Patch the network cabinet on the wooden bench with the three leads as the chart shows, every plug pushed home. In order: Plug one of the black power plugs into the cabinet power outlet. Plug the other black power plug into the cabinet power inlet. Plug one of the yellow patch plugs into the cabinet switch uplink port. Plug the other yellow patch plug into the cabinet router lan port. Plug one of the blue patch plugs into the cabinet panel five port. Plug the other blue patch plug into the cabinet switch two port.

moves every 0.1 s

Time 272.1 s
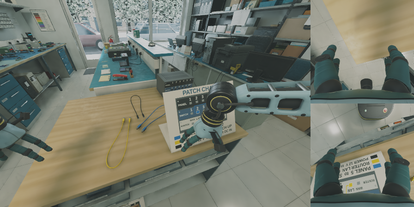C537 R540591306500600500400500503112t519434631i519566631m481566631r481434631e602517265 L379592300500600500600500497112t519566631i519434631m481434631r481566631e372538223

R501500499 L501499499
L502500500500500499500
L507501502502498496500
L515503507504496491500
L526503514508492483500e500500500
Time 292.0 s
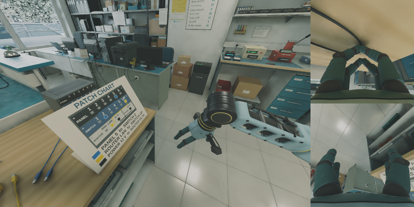C537 R536595316494597525403500477112t519434631i519566631m481566631r481434631e608562274 L278620237454589502497501400000t518500629i519492633m481496632r481505631e371542220

L522502452499491497500
L524502453499491498500
L525502453499492498500
L526502454499492498500
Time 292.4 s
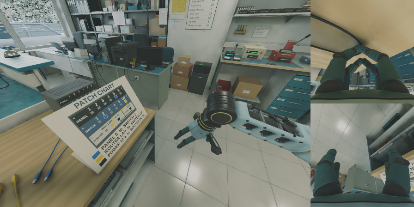C537 R536595316494597525403500477112t519434631i519566631m481566631r481434631e608562274 L286621222456590498508501400000t518500629i519492633m481496632r481505631e375534213

L529502456499492498500
L533502460500492498500
L537502463500492499500
L539502465500492499500
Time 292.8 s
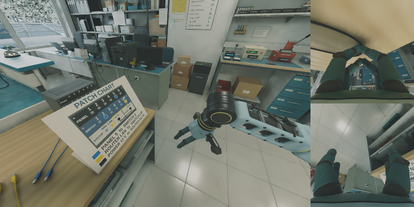C537 R536595316494597525403500477112t519434631i519566631m481566631r481434631e608562274 L296621208457590494517501402000t518500629i519492633m481496632r481505631e380527206

L541502466499492499500
L542502467499492499500e516475498
L543502469499492499500e515475502
L544502471500491499500e515477504
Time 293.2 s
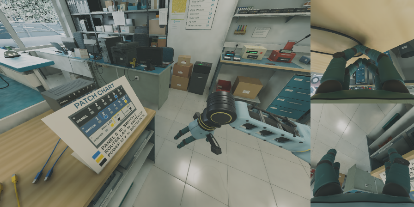C537 R536595316494597525403500477112t519434631i519566631m481566631r481434631e608562274 L310621198458590489527501404000t518500629i519492633m481496632r481505631e386518204

L545502473500491499500
L547502475500491499500
L547503476500491499500
L548503477500492499500
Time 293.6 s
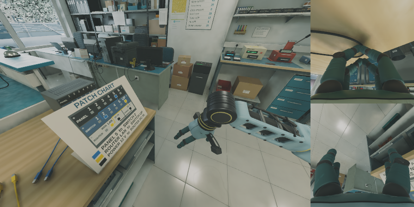C537 R536595316494597525403500477112t519434631i519566631m481566631r481434631e607562274 L325620189460590485537501407000t518500629i519492633m481496632r481505631e391511206

L548503479500491499500
L550503481500491499500
L550503484500491499500
L551503487500491499500
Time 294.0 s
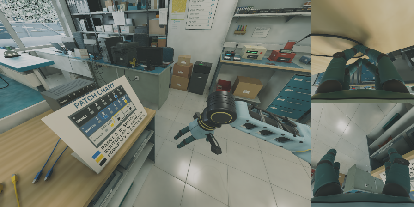C537 R536595316494597525403500477112t519434631i519566631m481566631r481434631e607562274 L340620183461590481546501411000t518500629i519492633m481496632r481505631e395505210

L550503488499491499500
L547503489499491499500e494494526
L538503491500493499500e493498522
L527503494500495498500
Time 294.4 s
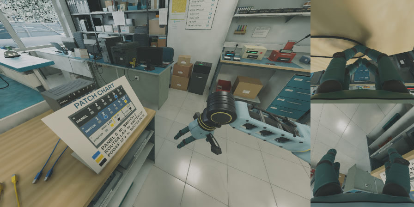C537 R536595316494597525403500477112t519434631i519566631m481566631r481434631e607562274 L355621179463590477555501416000t518500629i519492633m481496632r481505631e395502217

L515503497
hold
hold
L502503500
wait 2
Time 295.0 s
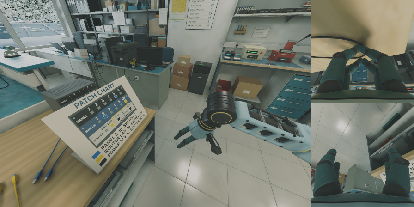C537 R536595316494597525403500477112t519434631i519566631m481566631r481434631e607562274 L357620178465591476557501418000t518500629i519492633m481496632r481505631e395502219

hold
L501503500500501500500
hold
hold
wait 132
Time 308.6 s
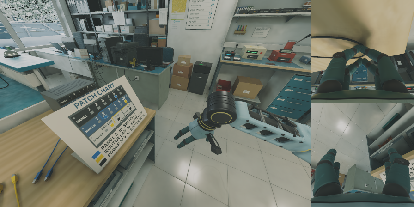C537 R536595316494597525403500477112t519434631i519566631m481566631r481434631e607562274 L357620178464590477557501418000t518500629i519492633m481496632r481505631e395502219

L505503498t500473479i500546456m500543457r500458459
L509502496t500487490i500532476m500529477r500472478e495502505
L515500493t500508500i500505494m500501495r500499495e496501507
L517496491t500520502i500490498m500485499r500514499e498500509
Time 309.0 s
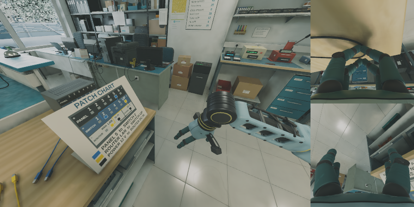C537 R536595316494597525403500477112t519434631i519566631m481566631r481434631e608562274 L361621177464590477556501417000t518504629i519492631m481495630r481506630e394502220

L513485493i500488499m500485500r500514500e504494516
L506474498500502499500r500512502e505491529
L496472508500506498500e503492537
L488478518500511496500e500497541
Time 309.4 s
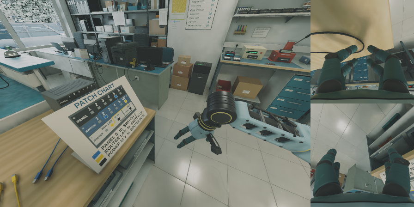C537 R536595316494597525403500477112t519434631i519566631m481566631r481434631e607562274 L362613177465591478553500415022t518519631i519481631m481481631r481519631e395500228

L481486527500516493500e494504543
L477492533500520492500e490511546
L475495536500522491500e488517548
L474497537500523491500e489521547
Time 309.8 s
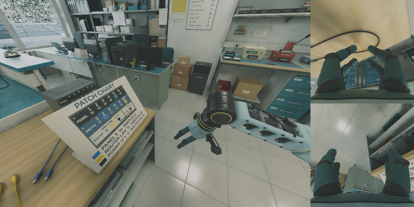C537 R536595316494597525403500477112t519434631i519566631m481566631r481434631e608562274 L354610188469594484533495406023t518520631i519480631m481481631r481519631e393503243

L474497537500523491500e492521542
L474498538501524491500e495517532
L474497538501524491500
L474497538501524492500
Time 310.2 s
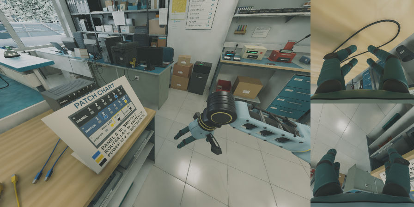C537 R536595316494597525403500477112t519434631i519566631m481566631r481434631e608562274 L346609201476597491506493400023t518520631i519480631m481481631r481519631e391509255

L474496538501524492500
L474496538501524492500
L474496538500523491500
L473496538500523491500
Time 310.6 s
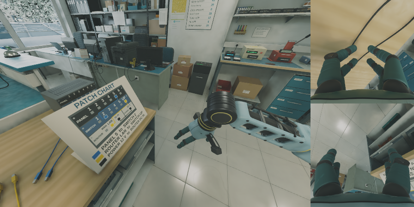C537 R536595316494597525403500477112t519434631i519566631m481566631r481434631e608562274 L338608212483598496482493402023t518520631i519480631m481481631r481519631e391511260

L473496537500523492500
L474496537501523492500
L474496537501523492500
L475496537501523492500
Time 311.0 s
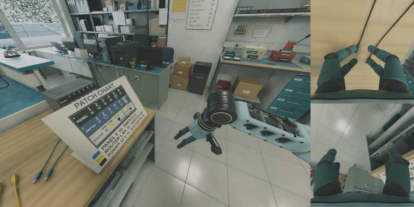C537 R536595316494597525403500477112t519434631i519566631m481566631r481434631e608562274 L328607227494600499453497412023t518520631i519480631m481481631r481519631e389515262

L478497531500520493500
L483497525500515495500
L490498514500509497500
hold
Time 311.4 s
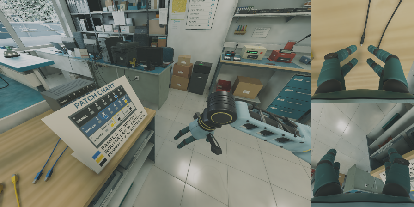C537 R537595316494597525403500477112t519434631i519566631m481566631r481434631e608562274 L323606235501600499439500421023t518520631i519480631m481481631r481519631e387518261

hold
hold
hold
hold
B496501503
